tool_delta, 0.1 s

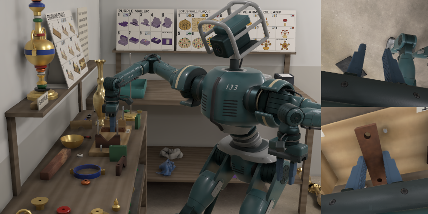R -214 599 1887, 0 100 0, -3 0 -100, 29. L 398 558 1250, 1 100 0, -70 1 71, 30. Base. Camera 1420, 0 25 97, 100 -1 0

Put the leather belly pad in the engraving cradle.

R493523509500500500471 L500500500 B500500500
